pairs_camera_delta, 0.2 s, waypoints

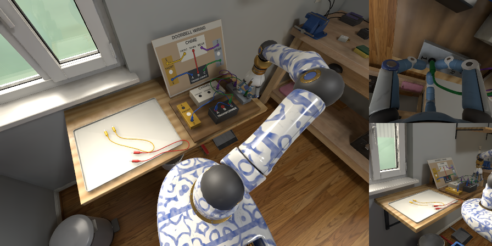R 331 -156 861, -2 53 85, -36 -79 49, 20, tips 0 -18 132, 16 9 133, -15 9 133. Base. Camera 1538, 0 -55 -84

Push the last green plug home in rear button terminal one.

position x=+0 y=+0 z=+0 rotation rx=+0.1 ry=+0.0 rz=-0.1 grip=-3 thumb thumb_x=+0 thumb_y=+3 thumb_z=+0 index index_x=-3 index_y=-2 index_z=-1 middle middle_x=+2 middle_y=-1 middle_z=+0 | base forward=+0 left=+0 turn_left=+0.0
